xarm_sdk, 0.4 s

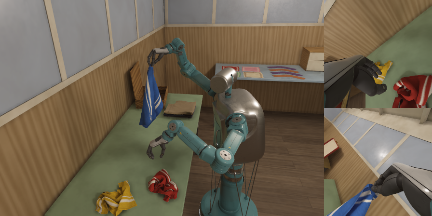R 570 -82 642, 52 24 -82, 74 34 57, 0, tips 11 44 124, 20 40 121, 5 55 127. L 544 330 233, 0 0 -100, -100 0 0, 29, tips 15 -25 124, 21 -69 125, 4 -69 125. Base. Camera 486 1413 1040, 2 -90 -43, -100 0 -3
right.set_servo_cartesian([569.7, -82.2, 641.9, 145.0, -0.1, 114.8])
right.set_gripper_position(0)
right.move_thumb(10.7, 44.0, 123.6)
right.move_index(20.1, 40.1, 121.5)
right.move_middle(4.8, 54.9, 127.4)
left.set_servo_cartesian([543.6, 329.6, 233.2, -179.7, -0.1, -90.2])
left.set_gripper_position(261)
left.move_thumb(15.1, -24.6, 124.0)
left.move_index(21.0, -68.9, 125.4)
left.move_middle(4.3, -69.2, 125.0)
base.move(0.0, 0.0, 0.0)

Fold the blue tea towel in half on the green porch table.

right.set_servo_cartesian([570.1, -82.0, 641.8, 145.1, -0.1, 114.8])
right.move_thumb(20.6, 80.2, 102.4)
right.move_index(18.3, 25.6, 112.7)
right.move_middle(4.9, 35.6, 116.9)
left.set_servo_cartesian([543.8, 329.8, 232.9, -179.7, 0.0, -90.2])
left.set_gripper_position(262)
left.move_thumb(15.1, -23.8, 124.3)
left.move_index(21.0, -68.7, 125.7)
left.move_middle(4.3, -69.8, 125.2)
base.move(-19.5, -10.7, -8.4)
